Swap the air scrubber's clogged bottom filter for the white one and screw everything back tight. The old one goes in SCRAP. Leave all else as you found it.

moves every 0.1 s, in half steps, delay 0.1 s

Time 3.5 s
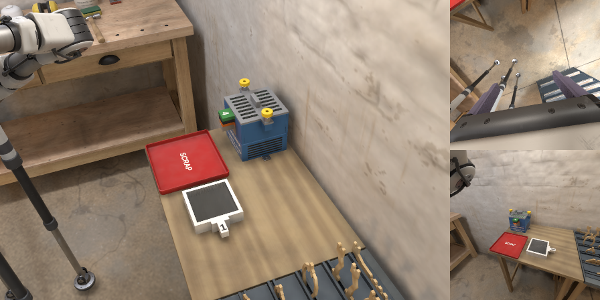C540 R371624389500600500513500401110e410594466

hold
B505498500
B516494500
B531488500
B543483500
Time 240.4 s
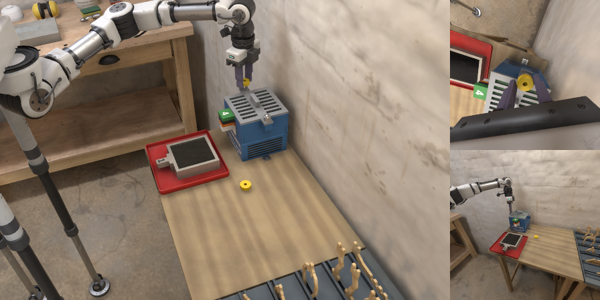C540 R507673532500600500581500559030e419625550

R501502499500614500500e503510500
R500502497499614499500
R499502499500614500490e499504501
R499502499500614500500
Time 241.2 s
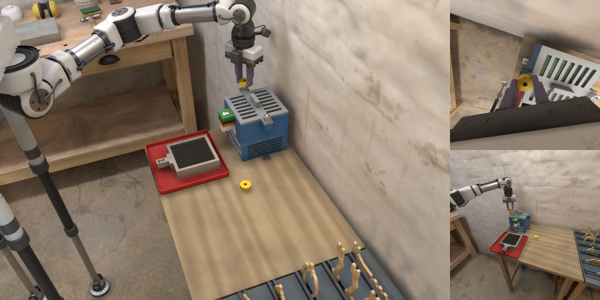C540 R508673531500600500551500414029e420628550

R499502499499606499510
R499502499499564499500
R500502500500512500500
R501500501500452500500e497496500
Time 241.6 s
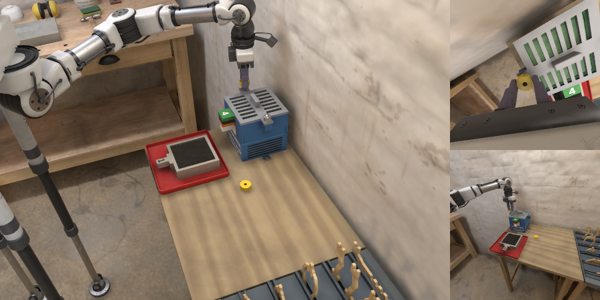C540 R507673531500600500507500400039e420629550

R500500500500410500500
R500498500500390500500e497492500
R500500500499386501500
R499500501499386501500e497490500
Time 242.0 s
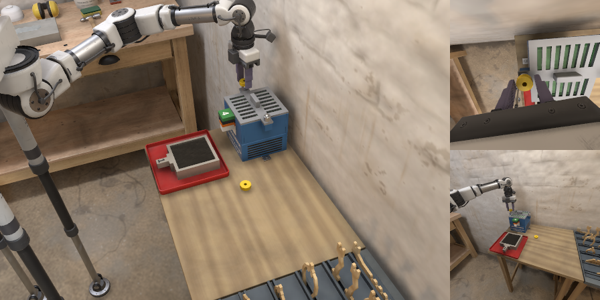C540 R507673531500600500572500430039e420628550

R500502500500386500500
R500500500500386500500
R501500499500386500500e497492500
R500498500500386500500
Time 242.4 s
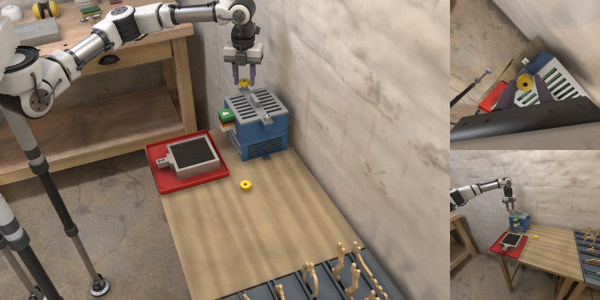C540 R508673531500600500600500506039e419626550

R500498500500386500500e497490500
R500500500500386500500
R500500500500394500483e497492500
R500500500499436501500
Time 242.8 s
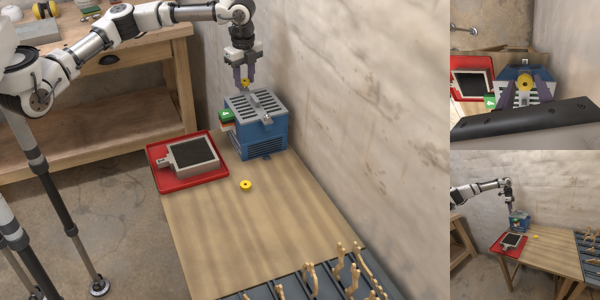C540 R507673531500600500571500571039e419625550

R500500500500488500500
R500500500500548500500
R500502500500592500500e500504500
R500502500500610500500
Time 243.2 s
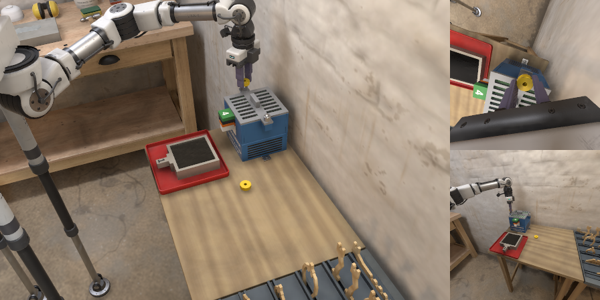C540 R507673532500600500574500567030e419625550

R500502500500614500500
R500502500499614499490e501506501
R499502499499614499500
R499502499500614497500
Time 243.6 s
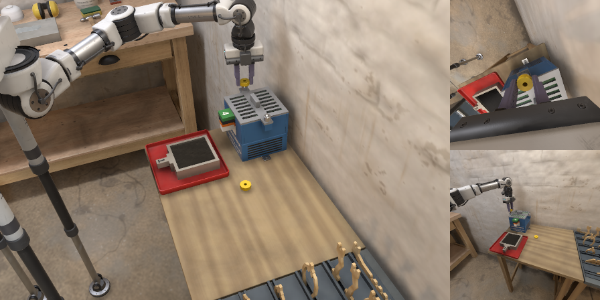C540 R508673532500600499600500490030e419626550

R499502499501614499500e497508503
R499502499500614500500
R499502499499614499500e497506503
R499502499499614499500
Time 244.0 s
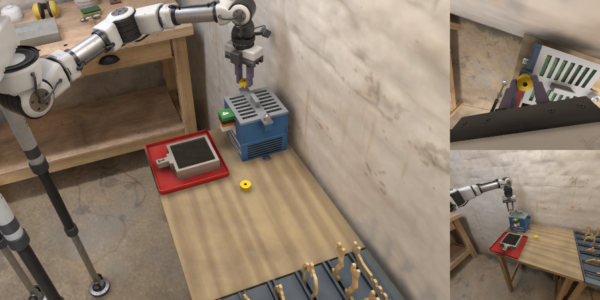C540 R508673531500600500560500420030e420628550

R499502499499608499500e497506503
R499502499499568499500
R499502499500526500500
hold
